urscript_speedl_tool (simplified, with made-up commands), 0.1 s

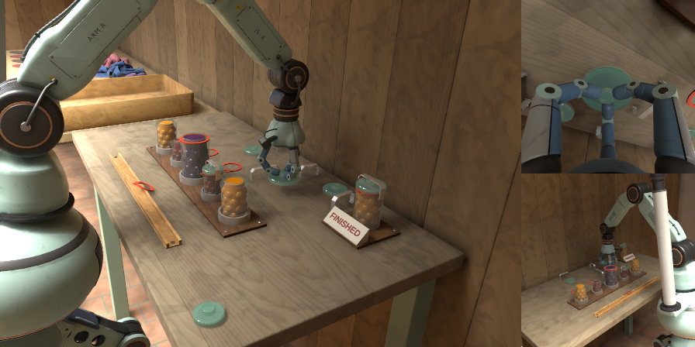R 66 449 970, 0 100 1, -43 -1 90, 17, tips 0 -18 132, 14 8 131, -13 7 132. Base. Camera 491, 1 42 91, 100 -2 0

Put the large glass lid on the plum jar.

speedl(in_tool([0.087, 0.067, -0.185, 0.00, 0.00, 0.00]), a=5)
rq_move(252)
set_thumb([0.000, 0.000, 0.000])
set_index([0.000, 0.000, 0.000])
set_middle([0.000, 0.000, 0.000])
set_base([0.000, 0.000, 0.00])
